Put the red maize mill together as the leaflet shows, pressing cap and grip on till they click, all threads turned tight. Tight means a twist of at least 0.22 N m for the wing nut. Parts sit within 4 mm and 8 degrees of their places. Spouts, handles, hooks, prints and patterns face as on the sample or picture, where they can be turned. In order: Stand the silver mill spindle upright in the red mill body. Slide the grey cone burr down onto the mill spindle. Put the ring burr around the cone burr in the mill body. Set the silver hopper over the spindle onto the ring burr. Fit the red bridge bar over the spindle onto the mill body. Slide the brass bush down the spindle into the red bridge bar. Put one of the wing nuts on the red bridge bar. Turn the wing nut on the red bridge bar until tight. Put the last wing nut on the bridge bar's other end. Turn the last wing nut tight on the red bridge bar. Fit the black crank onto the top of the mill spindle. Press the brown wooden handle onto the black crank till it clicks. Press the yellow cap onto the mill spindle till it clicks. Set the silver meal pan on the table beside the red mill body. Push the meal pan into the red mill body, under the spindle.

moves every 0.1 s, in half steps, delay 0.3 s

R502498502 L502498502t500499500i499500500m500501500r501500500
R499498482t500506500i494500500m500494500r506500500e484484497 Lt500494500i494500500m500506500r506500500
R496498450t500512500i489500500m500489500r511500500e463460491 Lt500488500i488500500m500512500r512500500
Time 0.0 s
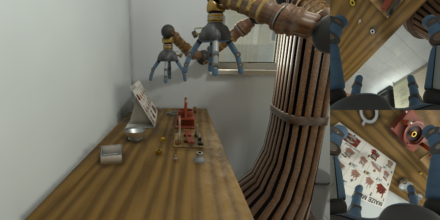C514 R505535597500600500487500401195t500390679i609500679m500609679r391500679e573502666 L548513473500600500513500599195t500610679i610500679m500390679r390500679e618484407

R493498425t500511500i489500500m500489500r511500500e447440486 Lt500489500i488500500m500512500r512500500
R492498417t500508500i489500500m500489500r511500500e439426482 Lt500491500i489500500m500511500r511500500
R492498421t500506500i489500500m500489500r511500500e443424480 Lt500495500i489500500m500511500r511500500
R493498433t500505500i489500500m500489500r511500500e451428478 Lt500495500i489500500m500511500r511500500
R497498458t500506500i489500500m500489500r511500500e467450484 Lt500494500i489500500m500511500r511500500
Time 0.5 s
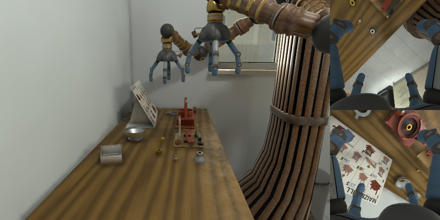C514 R503535582500600501487501401173t500403679i596500679m500596679r404500679e563490663 L548513472500600500513500599172t500596679i595500679m500405679r405500679e618484407

R501496484t500507500i489500500m500489500r511500500e486478493 Lt500493500i489500500m500511500r511500500
Rt500508500i489500500m500489500r511500500 Lt500492500i489500500m500511500r511500500
Rt500508500i489500500m500489500r511500500 Lt500492500i489500500m500511500r511500500
Rt500508500i489500500m500489500r511500500 Lt500491500i488500500m500512500r512500500
Rt500509500i489500500m500489500r511500500 Lt500491500i488500500m500512500r512500500
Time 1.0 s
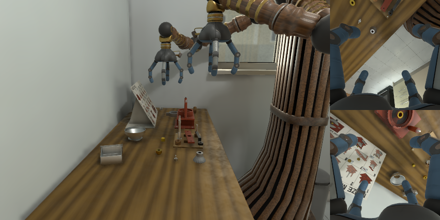C514 R501535572500600501487501401149t500412679i581500679m500581679r419500679e556480660 L548513472500600500513500599148t500587679i580500679m500420679r420500679e617484407

Rt500509500i488500500m500488500r512500500 L504498500t500491500i488500500m500512500r512500500
R504498500t500509500i488500500m500488500r512500500 L506498502t500491500i488500500m500512500r512500500
Rt500510500i488500500m500488500r512500500 Lt500490500i488500500m500512500r512500500
Rt500511500i487500500m500487500r513500500 Lt500488500i488500500m500512500r512500500
Rt500512500i487500500m500487500r513500500 Lt500488500i487500500m500513500r513500500
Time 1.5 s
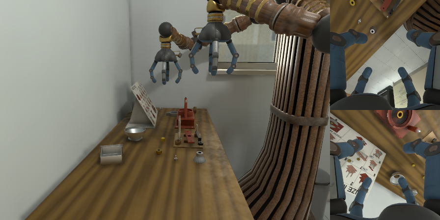C514 R501535572500600500487500401118t500426679i564500679m500564679r436500679e556480660 L548513472500600500513500599116t500573679i563500679m500437679r437500679e618484407

Rt500512500i487500500m500487500r513500500 Lt500488500i487500500m500513500r513500500
R504498502t500513500i487500500m500487500r513500500 Lt500487500i487500500m500513500r513500500
Rt500513499i487500499m500487499r513500499 Lt500487500i487500500m500513500r513500500
Rt500513499i486500499m500486499r514500499 Lt500487500i487500500m500513500r513500500
Rt500513500i487500500m500487500r513500500e492480503 Lt500487499i494500499m500506499r506500499
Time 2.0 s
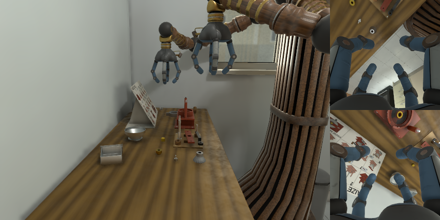C514 R502535572500600500487500401081t500444679i545500679m500545679r455500679e556480660 L548513473500600500513500599079t500555679i544500679m500456679r456500679e618484407

Rt500512500i495500500m500495500r505500500e487464509 Lt500487499i493500499m500507499r507500499
Rt500512500i495500500m500495500r505500500e485458509 Lt500487500
Rt500512500i497500500m500497500r503500500e489468507 Lt500497498i492500497m500508497r508500497
Rt500507497i485500494m500485494r515500494 Lt500499500i499500500m500501500r501500500
Rt500501500i498500500m500498500r502500500 Lt500499500
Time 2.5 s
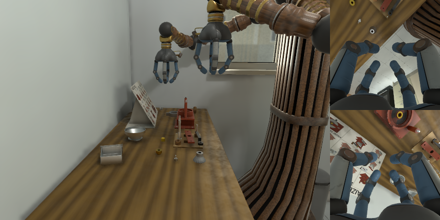C514 R502535572500600500487500401043t500466679i529500679m500529679r471500679e554474662 L548513473500600500513500599041t500532679i529500679m500471679r471500679e618484407

Rt500503499i495500498m500495498r505500498 Lt500488496i487500494m500513494r513500494
Rt500513495i487500493m500487493r513500493 Lt500500501i501500501m500499501r499500501
Rt500501501i504500502m500504502r496500502 Lt500501500i499500500m500501500r501500500
Rt500497502 Lt500503503i507500504m500493504r493500504
Ri511500505m500511505r489500505 Lt500500501 B500503501
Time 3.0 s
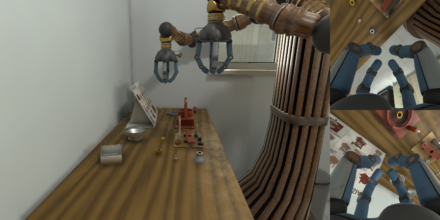C514 R502535572500600500487500401027t500475678i521500677m500521677r479500677e554472663 L548513473500600500513500599026t500524676i521500676m500479676r479500676e618484407

Rt500498501 Li503500501m500497501r497500501 B501510504
B502519508
B503528511
B503535514
B503541517
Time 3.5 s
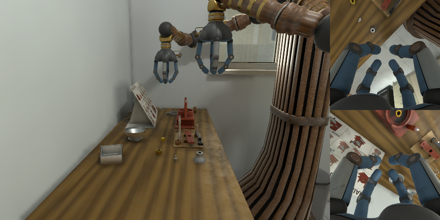C514 R501534569500600500488500401031t500475679i525500679m500525679r475500679e553472660 L549513470500600500512500599035t500528679i527500679m500473679r473500679e618484405

B503546519
B504551520
L504496502 B504553521
B504555522
B504555523
